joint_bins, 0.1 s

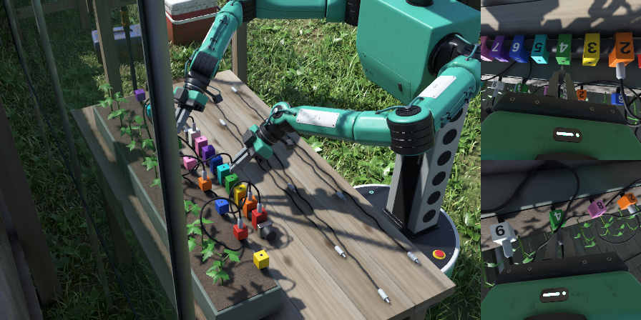R joints 90 34 -97 82 68 -38 49, 817 -125 166, 66 37 -65, -29 93 23, 11. L joints 94 28 -109 100 44 -52 77, 710 48 105, 67 -21 -71, 29 96 0, 11. Torso joints 589. Base. Camera 1281 1195 1123, -36 -70 -61, -88 47 -1

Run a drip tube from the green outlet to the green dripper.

130 125 125 128 124 121 128 1 127 128 128 127 127 128 128 0 128 128 128 128
